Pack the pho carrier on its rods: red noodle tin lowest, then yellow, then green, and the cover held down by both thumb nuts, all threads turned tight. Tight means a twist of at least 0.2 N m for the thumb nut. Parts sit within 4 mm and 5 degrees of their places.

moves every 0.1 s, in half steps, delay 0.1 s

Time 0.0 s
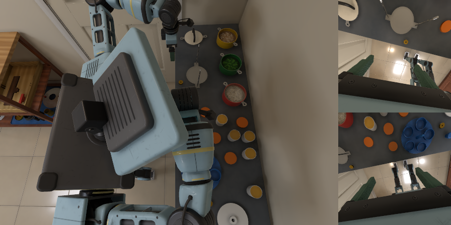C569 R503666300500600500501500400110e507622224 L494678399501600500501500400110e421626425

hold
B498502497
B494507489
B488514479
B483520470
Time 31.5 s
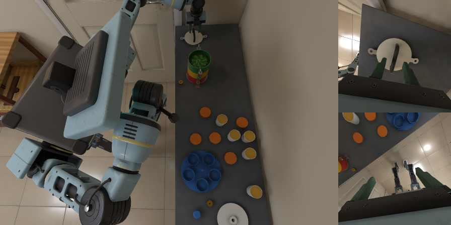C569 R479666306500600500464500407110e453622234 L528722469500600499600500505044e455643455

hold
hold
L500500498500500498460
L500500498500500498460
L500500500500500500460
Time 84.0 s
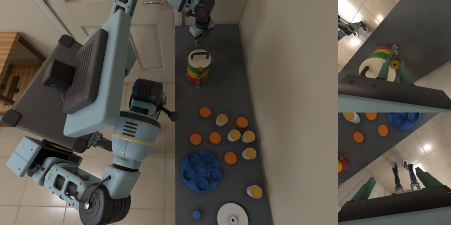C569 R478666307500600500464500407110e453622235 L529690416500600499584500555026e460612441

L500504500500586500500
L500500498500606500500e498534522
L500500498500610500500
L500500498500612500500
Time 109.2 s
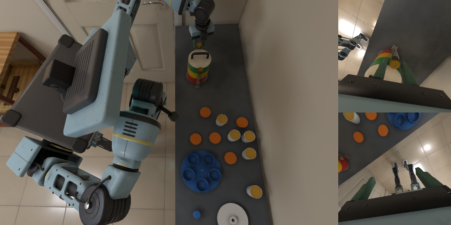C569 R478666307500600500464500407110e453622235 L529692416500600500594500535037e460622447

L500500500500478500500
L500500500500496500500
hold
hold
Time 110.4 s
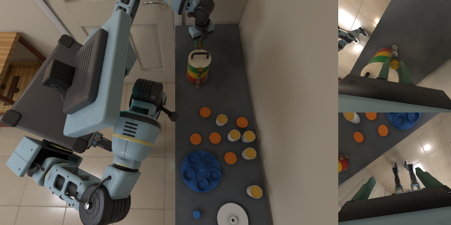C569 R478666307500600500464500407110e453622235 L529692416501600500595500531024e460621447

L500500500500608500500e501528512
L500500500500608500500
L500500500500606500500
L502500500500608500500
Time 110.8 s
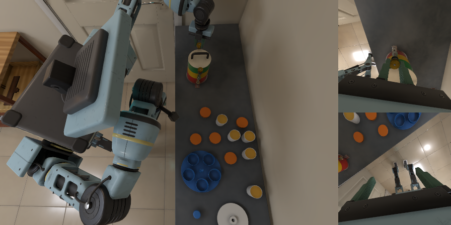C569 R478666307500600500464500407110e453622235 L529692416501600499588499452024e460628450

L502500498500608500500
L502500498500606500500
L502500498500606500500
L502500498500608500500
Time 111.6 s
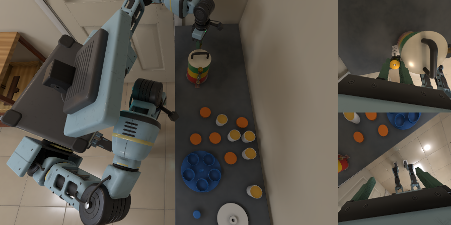C569 R478666307500600500464500407110e453622235 L529693417500600500446500416024e461640454

L502500496500608500500
L500500496498606500500
L500500496498608500500
L500500496498606500500
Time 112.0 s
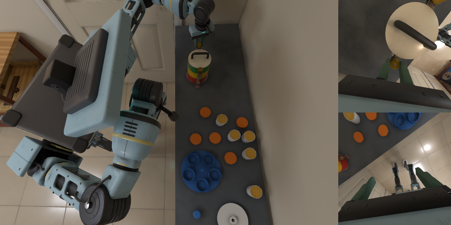C569 R478666307500600500464500407110e453622235 L529693417500600500401500483024e461643454

L500500496498606500500
L500500496500608500500
L500500496500606500500
L500500496498588500500
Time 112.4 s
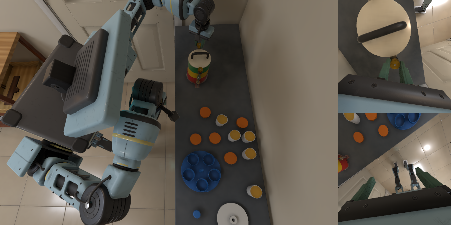C569 R478666307500600500464500407110e453622235 L529693417501600500420501560024e462646454

L500500496500572500500
L500500496500566500500
L498500496500566500500
L498500496500566500500
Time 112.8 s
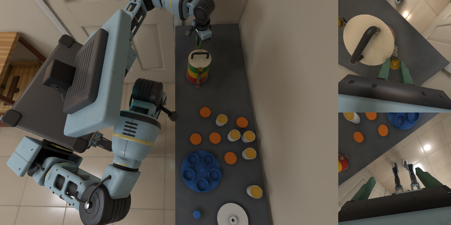C569 R478666307500600500464500407110e453622235 L529693417501600500464501593024e462648454

L498500496500566500500
L498500496500564500500
L500500498500562500500
L500500496498538502500
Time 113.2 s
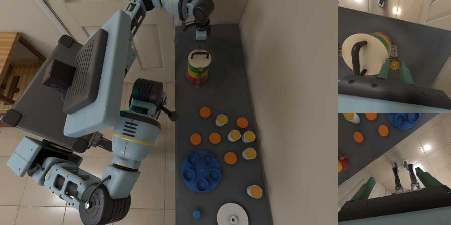C569 R478666307500600500464500407110e453622235 L529693417501600500511500599027e462648455

L500500496498514502500
hold
hold
L500500496500500500511
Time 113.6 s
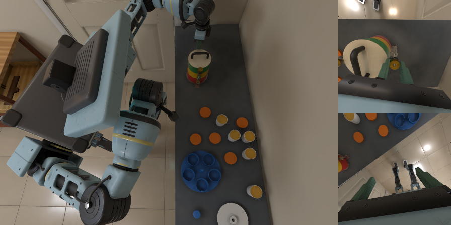C569 R478666307500600500464500407110e453622235 L529693417500600500523500597026e462649454

hold
hold
hold
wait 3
L500476500500498500500e500498500
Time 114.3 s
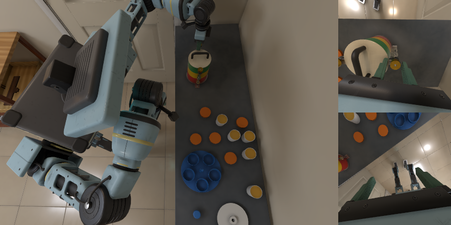C569 R478666307500600500464500407110e453622235 L529693416500600500523500597037e463649454

L500452500500494500500e504480496
L501440492500468500500e499446492
L501438482500434500500e495420486
L500446474500408498500
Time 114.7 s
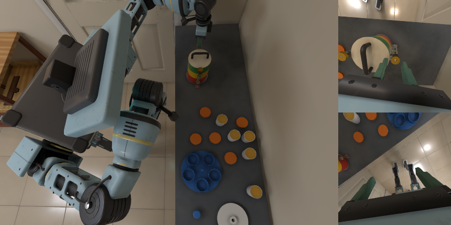C569 R478666307500600500464500407110e453622235 L529684416500600500512500599037e463644453

L500460472500394498500
L500472472500390500500
L500480472500390500500
L500486472500394500500
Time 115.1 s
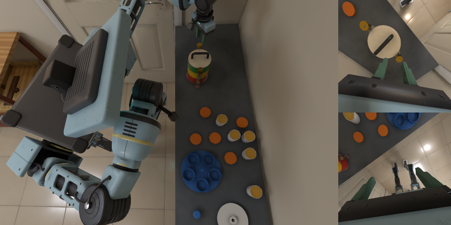C569 R478666307500600500464500407110e453622235 L529675410501600500439500579037e463628449

L500490474500398500500
L500492474500400500500
L498494474500394500500
L498494472500390498500
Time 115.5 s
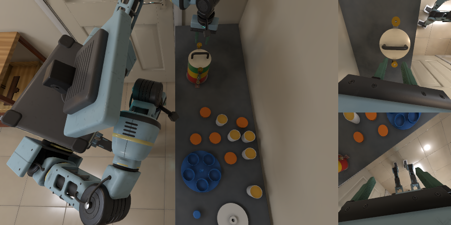C569 R478666307500600500464500407110e453622235 L529672404500600501401500513037e464619444

L500496472500388498500
L500500472500388500500e499450462
L500500472500390500500e499450458
L498502472500388500500e499452456
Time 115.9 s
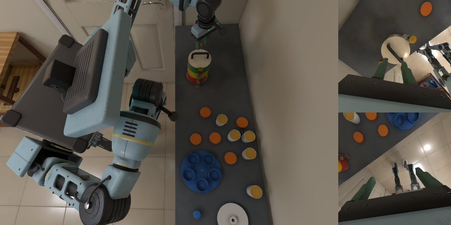C569 R478666307500600500464500407110e453622235 L529671397500600501425500434037e463609437

L498504472500388500500e499456454
L500504472500388498500e498456450
L500508472500390498500e498458446
L500508472500394498500e498460444
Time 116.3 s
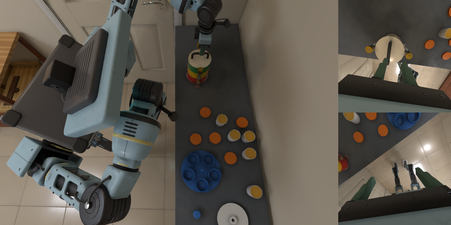C569 R478666307499600500464500407110e453622235 L529672391499600500501500400037e463598426

L500510474500400500500e503476462
L500510476498406500500e507492481
L500514478498408498500e507498489
L500516478500406498500e509500489
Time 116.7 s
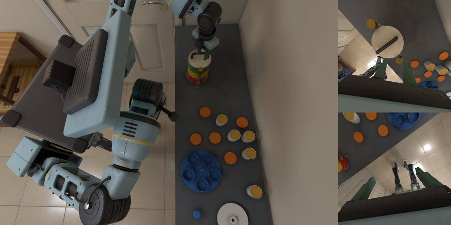C569 R478666307500600500464500407110e453622235 L529674385499600499570500429037e464593417

L500520474500408500500e516510501
L498526474500410500500e521520515
L501532480500422498500e521524517
L501534488500444498500e521520511
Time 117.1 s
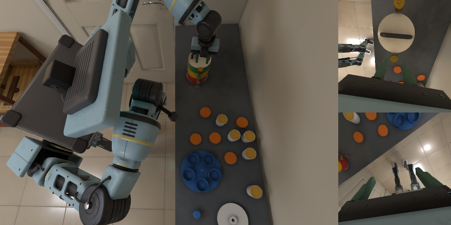C569 R478666307500600500464500407110e453622235 L529679379500600499600500492037e468595417

L500526494500470500500e514514505
L500510496500488500500e506506502
hold
hold
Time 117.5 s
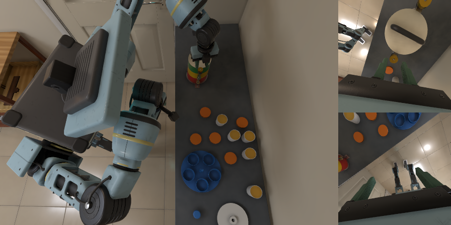C569 R478666307499600500464500407110e453622235 L529684377500600499598500520037e471598418

hold
L500518500e509512509
L498536498e519526519
L498540498e522532523
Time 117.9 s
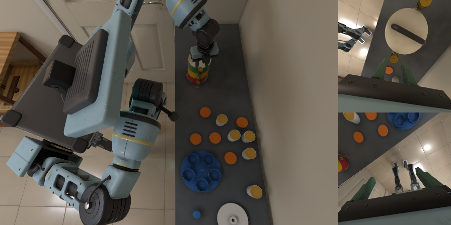C569 R478666307500600500464500407110e453622235 L529686377501600499598500520037e472599419

L500532500e518532521
L500518500e509520513
hold
hold
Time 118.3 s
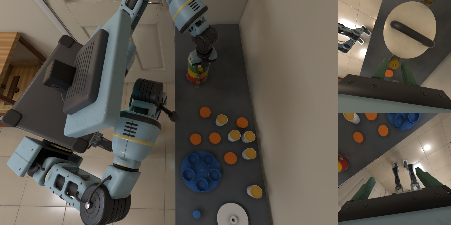C569 R478666307499600500464500407110e453622235 L529692377500600499598500520037e475605423

L500500500500500500463
hold
hold
hold
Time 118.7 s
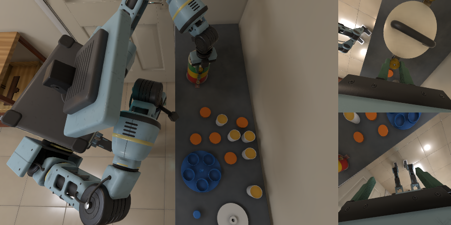C569 R478666307500600500464500407110e453622235 L528692377500600499598500520025e475605423

hold
hold
L500500500500548500500
L500500500500596500500
L502500500500610500500
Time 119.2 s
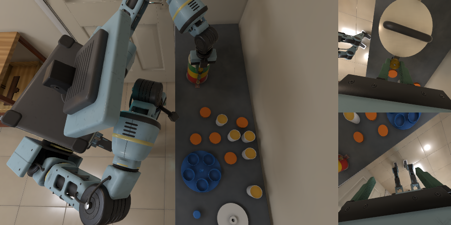C569 R478666307500600500464500407110e453622235 L528692377500600499600500495024e476606424

L502500500500612500500
L502500500500610500500
L502500500500610500500
L502500498500612500500
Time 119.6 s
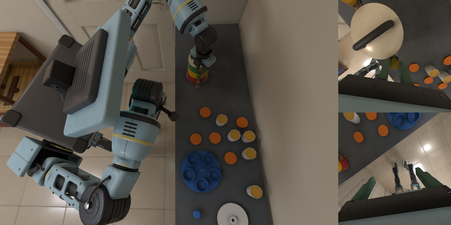C569 R478666307500600500464500407110e453622235 L528692377500600500563499422024e477614430

L502500498500612500500
L502500498500612500500
L502500498500614500500
L502500496500612500500
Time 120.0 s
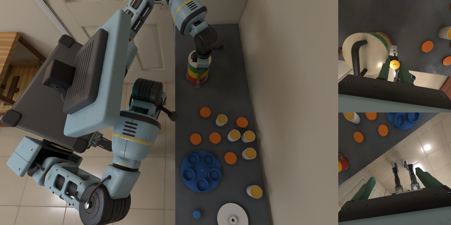C569 R478666307500600500464500407110e453622235 L528692378500600500483500401024e478620434

L502500496500614500500
L502500496498614500500
L502500496498612500500
L502500496500612500500
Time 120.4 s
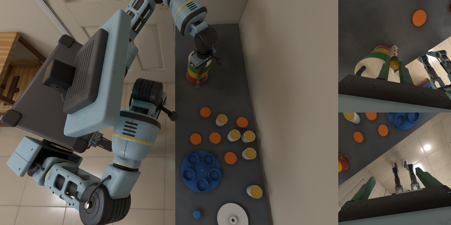C569 R478666307500600500464500407110e453622235 L528692378500600500415500448024e479624436

L502500494500610500500
L502500494498590500500
L502500494498570500500
L502500496500560500500
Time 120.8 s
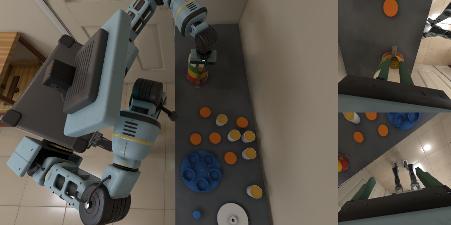C569 R478666307500600500464500407110e453622235 L528692378500600500402500518026e480627437

L502500498500560500500
L502500500500560500500
L502500500500558500500
L502500500498556498500
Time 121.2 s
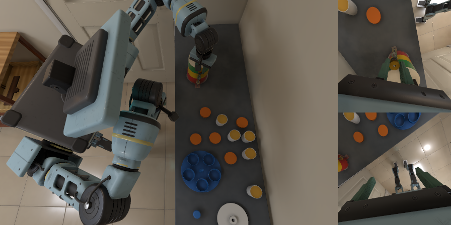C569 R478666307500600500464500407110e453622235 L528692377500600500419500559026e480628437

L504500498498552498500
L502500498500532500500
L502500498500512500500
hold
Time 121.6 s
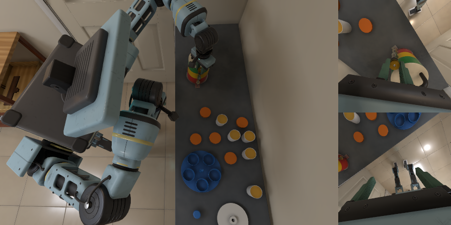C569 R478666307500600500464500407110e453622235 L528692378500600500440501580025e480629437

hold
L502500498500518500500
L502500498500534500500
L502500498500538500500
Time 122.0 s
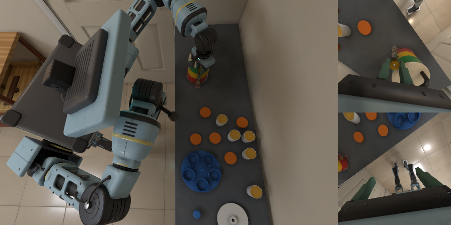C569 R478666307500600500464500407110e453622235 L528692378500600500447500585024e480629437

L504500498500536498500
L504500498500522498500
hold
L502500496500504500500
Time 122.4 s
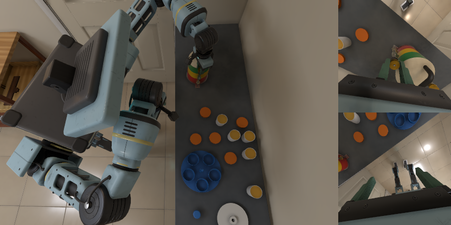C569 R478666307500600500464500407110e453622235 L528692378501600500464500593025e480630438

hold
hold
L502500496498502500512
hold
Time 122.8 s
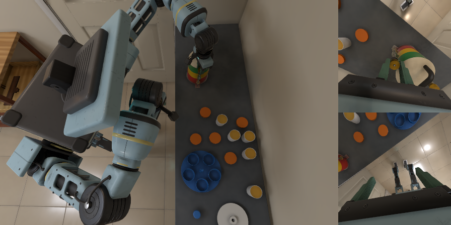C569 R478666307500600500464500407110e453622235 L528692378500600500465500594025e481630437

hold
L500502500500500500500
hold
hold
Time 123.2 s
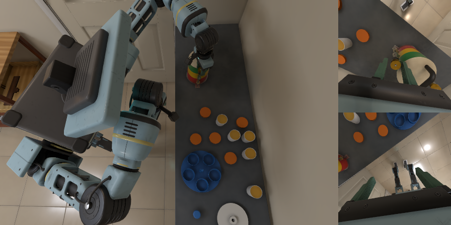C569 R478666307500600500464500407110e453622235 L529692377500600499466501594037e481630437

hold
hold
L500474498
L500446498
L494424496
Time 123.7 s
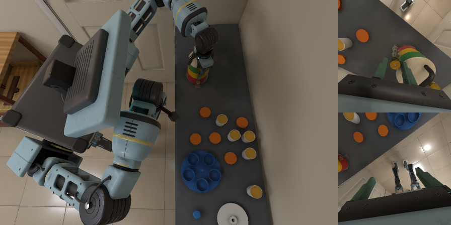C569 R478666307499600500464500407110e453622235 L529690377500600499466501594037e480629437

L485414493
L469416486
L454428479
L455446481
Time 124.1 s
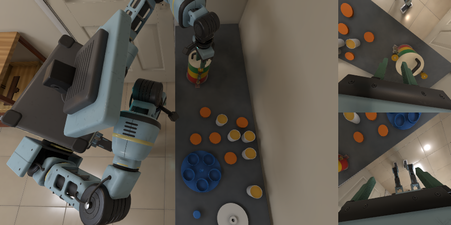C569 R478666307500600500464500407110e453622235 L525673376501600499466501594037e477623437

L465466486
L481484491
hold
L500500500
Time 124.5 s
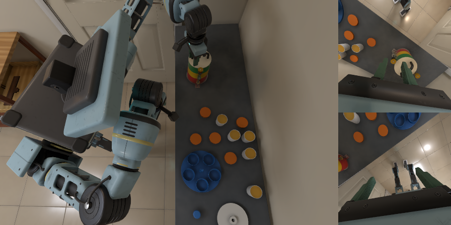C569 R478666307500600500464500407110e453622235 L517664372501600499466501594037e475620436

hold
hold
hold
hold
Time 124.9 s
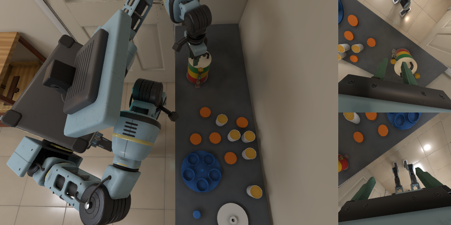C569 R478666307500600500464500407110e453622235 L517664372500600499466501594037e475619436

hold
hold
hold
hold
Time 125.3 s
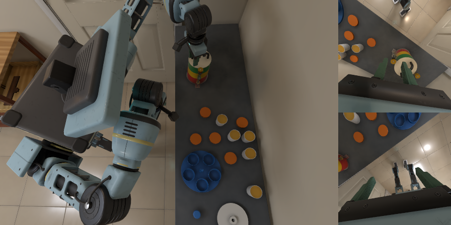C569 R478666307500600500464500407110e453622235 L517664372500600499466501594037e475619436

done
